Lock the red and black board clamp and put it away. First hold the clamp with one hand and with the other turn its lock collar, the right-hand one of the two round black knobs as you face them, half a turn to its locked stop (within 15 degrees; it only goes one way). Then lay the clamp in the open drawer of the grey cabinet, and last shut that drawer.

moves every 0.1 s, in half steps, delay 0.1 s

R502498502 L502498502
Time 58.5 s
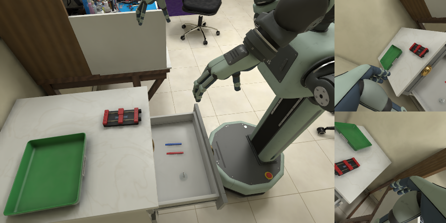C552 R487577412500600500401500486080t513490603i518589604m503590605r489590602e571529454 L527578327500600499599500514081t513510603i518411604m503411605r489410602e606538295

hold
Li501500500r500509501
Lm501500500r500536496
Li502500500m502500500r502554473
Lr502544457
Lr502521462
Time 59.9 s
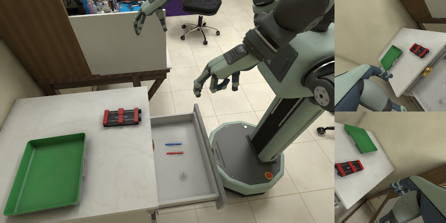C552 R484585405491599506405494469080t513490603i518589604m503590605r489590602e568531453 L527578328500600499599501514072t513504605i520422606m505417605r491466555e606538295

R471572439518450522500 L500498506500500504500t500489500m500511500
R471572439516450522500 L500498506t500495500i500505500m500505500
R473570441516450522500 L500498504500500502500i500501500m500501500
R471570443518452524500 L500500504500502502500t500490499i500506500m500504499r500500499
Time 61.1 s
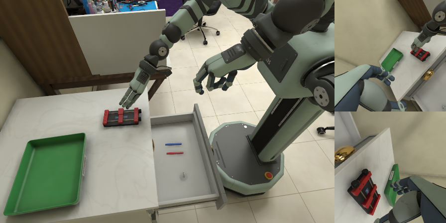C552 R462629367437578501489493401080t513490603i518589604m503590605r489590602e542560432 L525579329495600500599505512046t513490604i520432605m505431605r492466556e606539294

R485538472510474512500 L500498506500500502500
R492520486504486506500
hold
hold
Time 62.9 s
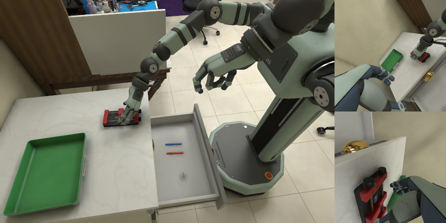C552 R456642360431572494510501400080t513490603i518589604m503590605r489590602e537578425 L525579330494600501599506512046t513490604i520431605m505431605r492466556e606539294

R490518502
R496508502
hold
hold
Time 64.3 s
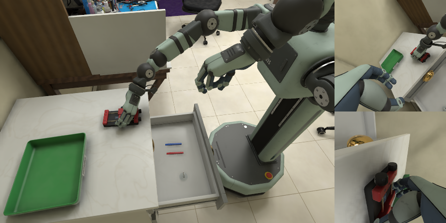C552 R453647359431572493510500400075t513491604i518578605m503579605r490579602e536585424 L525579330494600501599506512028t513482604i520441605m505441605r492466556e606539294

R502498504i500501500m500495500r500495500 Lt500499500i500501500m500500501r500501500
Rm500495500r500495500 Li500498501m500499501
Rt500510502i500495500m500498500 L500498504i501496501m500497501r500500501
Rt500525503i500487500m500495499 L488502518502504510500
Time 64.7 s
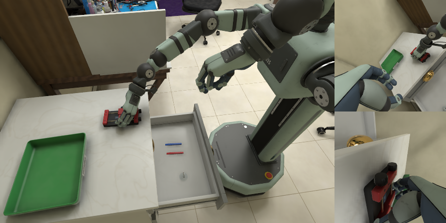C552 R453647359431572493510500400074t513490604i518578605m503575605r490573602e536585424 L525579330494600501599506512021t513477604i520444605m505443605r492467555e606539294

R504494504t501538501i500480499m500490499 L471504533506506520500
R514476504t500538499i500478498m500487498 L459508547507510528500
R524454504500502500500i499476498m500485498r500499500 L451508557509512534500
R534424511494510494500t500534498e511420526 L451508561511512538500
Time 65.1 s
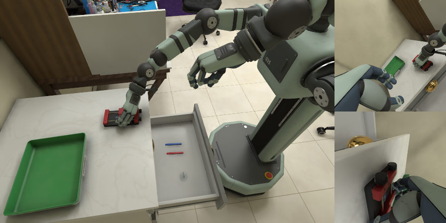C552 R453646360432573493510500400065t514499605i518577605m503576605r490571602e536583425 L519580336482598504598517508025t513479604i520442605m505442605r492466556e604541293

R540406517486518484500 L449508563511512538500
R530406523481524474500r500499500 L447510563511514538500
R518418524479528466500 L445512565509514538500
R510430524479532462500 L443512563509514538500
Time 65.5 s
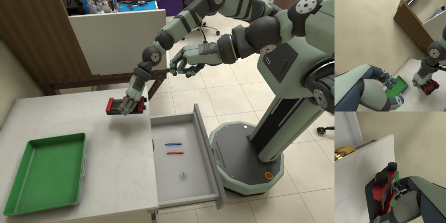C552 R460629363439579495498491400065t514499605i517577605m503576605r490570602e539566431 L506582349458590514591542502025t513479604i520442605m505442605r492466556e597544292

R508436524479534462500 L443512561511512538500
R506438524477532464500 L449512555511512536500
R505440526477532464500 L453512551509510532500
R506444524481530466500 L457516541506508524500e446542507
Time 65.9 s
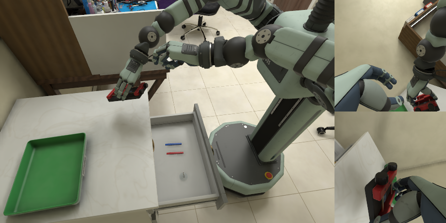C552 R462617367461592493471480406065t514499605i517577605m503576605r490570602e541560437 L494584361438574525576565498025t513479604i520442605m505442605r492466556e585550294

R506452520483526470500 L463520529504504516500e452536509
R506460516484520476500 L472520519e464526511
R504468514488516482500t499534498i500475498m501485498 L480518514
R504480510494510490500 L490510508
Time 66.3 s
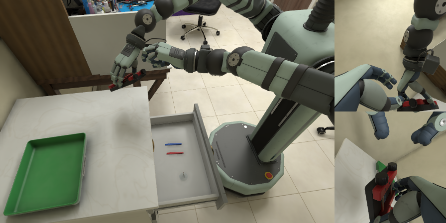C552 R463607371481597486449477417065t513499605i517577605m503576605r490570602e542557441 L485588368430565529568573498025t513479604i520442605m505442605r492466556e576556296

hold
hold
hold
hold
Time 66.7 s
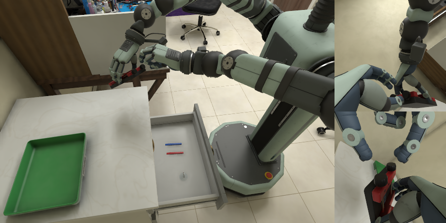C552 R463605372485597484445478420065t511499605i518576605m504576605r490570602e542557442 L483590369430565529568573497025t513479604i520442605m505442605r492466556e575557296

Rt502534499i499476498
R504498502 L504496502
hold
Rt503534499
hold
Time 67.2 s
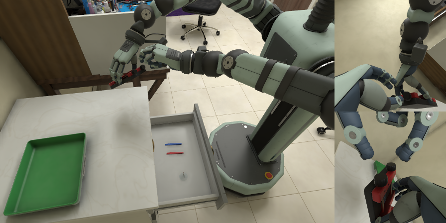C552 R463605372484597484445478420065t511498605i518576605m504576605r490570602e542557442 L483590369430565529568573497025t513479604i520442605m505442605r492466556e575557296

R504496500
L502500502
L500508506502502502500
Rt503534499 L496516510502502504500
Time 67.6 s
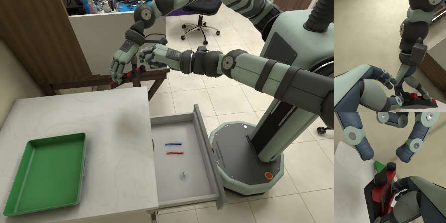C552 R463605372484597484445478420065t512498605i518576605m504575605r490570602e542557442 L483590369430565530568574497025t513479604i520442605m505442605r492466556e575557296

L492520512502500504500
L490520512500498504500
L488516510
L490512510500500502500
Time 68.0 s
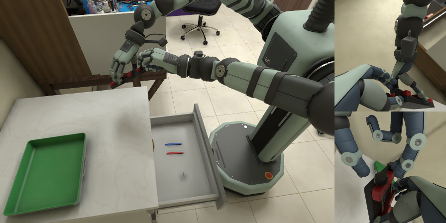C552 R463605372484597484445478420065t513498605i518576605m504575605r490570602e542557441 L481594371429563530566575498025t513479604i520442605m505442605r492466556e571560298

L494506506
hold
hold
hold
L504496502498502500500t500497500i500504500m500504500
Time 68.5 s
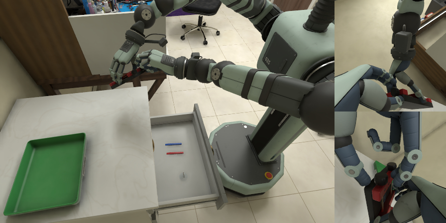C552 R463605372484597484445478420065t513498605i518576605m504575605r490570602e542557442 L479596372428563530565576498025t513479604i520442605m505442605r492466556e569561299

Lt500495500i500505500m500505500
L504498500498502502500i500505500m500505500
Lt500496500i500505500m500505500
L502498500498502500500t500497500
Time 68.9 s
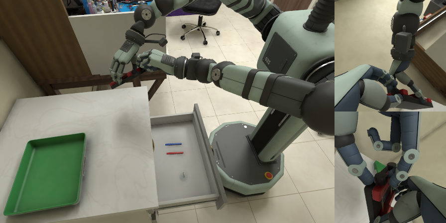C552 R463605372484597484445478420065t513498605i518576605m504575605r490570602e542557442 L480596372428563530565576496016t513475604i520447605m505447605r492466556e570561299

L502498502498502500500t500499499m500502499
L502498502498502502500t501488496i499506498m500506497r500500498
L504498502496504504500t502477491i498510496m499511495
L504498502484514508500t503473488i498512494m499513493r500500497
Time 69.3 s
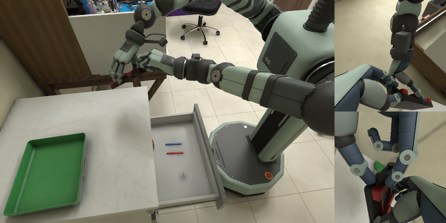C552 R463605372484597484445478420065t513498605i518576605m504575605r490570602e542557442 L479596372428563531564576494009t513472603i520452605m505449605r492466555e570561299

L504496502472524511500m499514492
L502496500462532517500t501483493i498506498m500513494r500500498
Rt501533499 L502496500456540519500t500486495i498503499m501512495r500500498
L504498500450546523500t499486495i498504499r500500498
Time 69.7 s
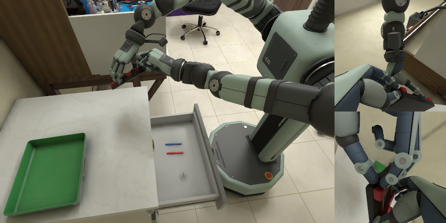C552 R463605372484597484445478420065t514498605i518576605m504575605r490570602e542557441 L479596372428563530554577466005t515469603i520454604m504449605r492466552e572560297

L504498500443550525500t499485494r500500498
L504498500437554529500t498489496i500503499m500509496r500500498
R504496502500498500500 L504498502431560529500t498492497i500501500m500507497r500499498
L504498502427562531500m500508497r500499498
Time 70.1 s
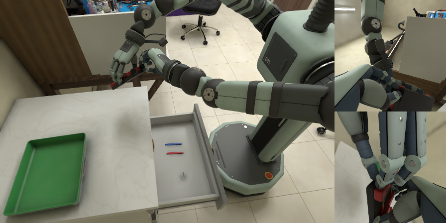C552 R463605372485597484445478420065t514498605i518576605m504575606r490570602e542557441 L479596371428563530519560422006t514470603i520454604m505448605r492466550e573558298

L504498502425564531500t498491497
R504496504502500500500 L504498502425566533500t498490496i499502499m500510495r500499499
L504498502423566532500r500499499
R502496502 L504498502423566532500m500510496
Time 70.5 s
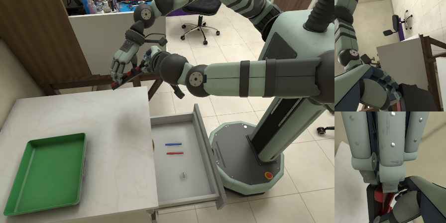C552 R463605372485598485445479419065t514498605i518576605m504575606r490570602e542557441 L479596371428562531468509406007t513471604i519454604m505449605r492465548e570552308

L504498502423564530500t499486496i500502500m500511496r500499499
Rt500533499i499476498m500486498 L504498502425562531500t499483494i500504499m500512495
L504498502429560529500t499482493
L506498500435556527500t498485495i499502500m500510496
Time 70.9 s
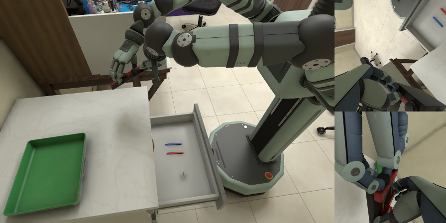C552 R463605372485598485446479419065t513498605i518576605m504575606r490570602e542557441 L479595372428562530435453440006t513471604i520455604m505449605r492464547e566547325

R504498500 L506498500439552525500t498489496i499499500m500508496
R504498500502500500500 L506498500444548523500t497492497i500498500m500507497
L506498502452542521500t497495498i500498500m500506497
L504498500458534519500t497496499i500498501m500505498r500501501
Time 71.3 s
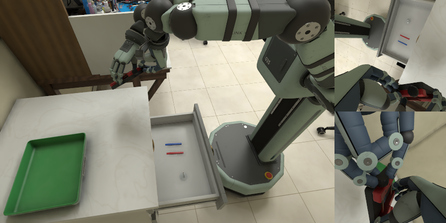C552 R463605372485598485446479419065t512498605i518576605m504575606r490570602e542557441 L479595372429563531432427493008t513472604i520453604m505449606r492464547e566544341

L504498500466528515500t497494499m500506498
L506498500480516508500t498491497i500502499m500507497
Lt497492497i500503499m500506497
L504500498t496494498i500501500m500505498
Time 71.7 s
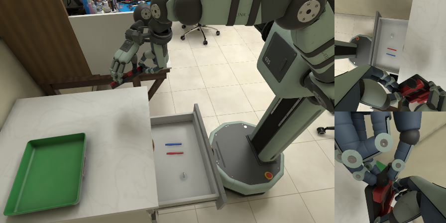C552 R463605372485598485446479419065t513498605i518576605m504575606r490570602e542557441 L479595372429563530440423520009t514472605i520452605m505449606r492464548e569542352

Lt496495498m500504498r500500501
Lt497496499m500504499
Rt502532499 L508496498t499498500m500501500r500500501
L512492496t500500499i500500499m500500499r500500499
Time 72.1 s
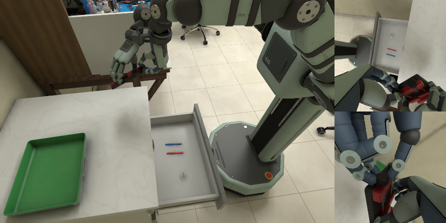C552 R463605372485598485446479419065t513498605i518576605m504575606r490570602e542557441 L479595372429563530440423519010t514473605i520452605m505449606r492464548e569542352

L526478489t500500499m500499500r500500499
R508500498 L538464479t500501500i500499500m500499500
R526514497502498500500 L541456471t500504500i500494500m500496500r500501503
R548534495504496502500 L533458469502498500500t499507501i500490501m500493500r500501504
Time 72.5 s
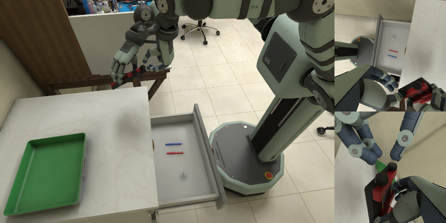C552 R464606372485598485446479419065t513498605i518576605m504575606r490570602e542557441 L484590369428563530440422519012t514474604i520451605m505448606r492465548e573538352

R568558493506494504500 L518474478r500502505
R582574490506494504500 L508490490m500496500r500501505
R592582490508494504500
R596584490508494504500e500498506
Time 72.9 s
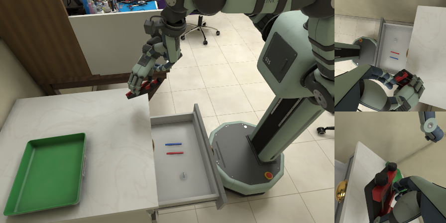C552 R478620370483598489449481416065t513498605i518576605m504575606r490570602e544553445 L487586365428563530440422518025t513480605i520442605m505442605r492467554e577535349

R594584490508492504500e494506498
R592586490510492506500e492512486
R586592492510492506500
R580596492510492506500
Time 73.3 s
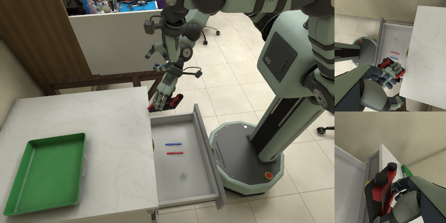C552 R497639368479598494455485412065t514498605i518576605m504575606r490570602e544553445 L487586365428563530440422518026t513480605i520442605m505442605r492466555e577534349

R566602497512490506500
R554610501514488508500
R530618507516488508500
R508620510516488510500
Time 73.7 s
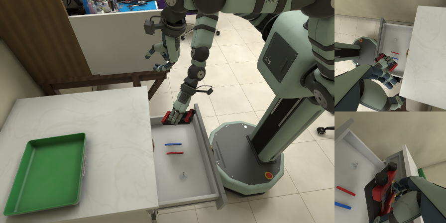C552 R510662368474597501462491408065t514498605i518576605m504575606r490570602e540561437 L487586365428563530440422518026t513480605i520442605m505442605r492466555e577535349

R482618516518488514500
R462608515516490520500e483596466
R440592511513494526500e489596470
R428574509511498532500
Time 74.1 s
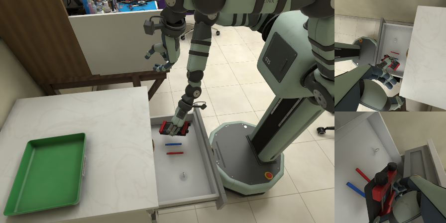C552 R503687371462592510470498405065t514498605i518576605m504575606r490570602e536579428 L487586365428563530440422518026t513480605i520442605m505442605r492466555e577535349

R424560504511498532500t499532499i499476498m500487498
R430554505509500530500
R438544503507500526500
R444536505506500522500
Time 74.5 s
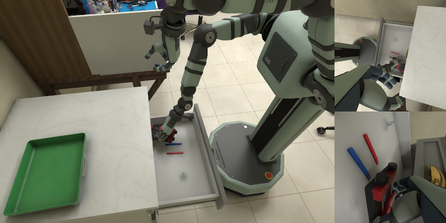C552 R487700372443581516471499404065t514498605i518576605m504575606r490570602e537597421 L487586365428563530440422518026t513480605i520442605m505442605r492466555e577535349

R450526503504500516500
R456518505504500512500
R464512503502500508500
R472508501502500506500
